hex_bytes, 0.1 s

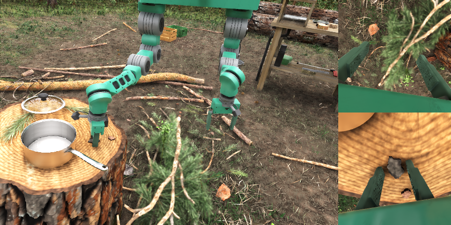R -279 646 722, -20 98 4, -36 -11 93, 45. L 278 588 804, 0 100 0, -99 0 -10, 104. Camera 1252, 4 55 84, 100 -7 0

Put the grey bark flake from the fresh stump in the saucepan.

800801800800800800C24800801800800800800000
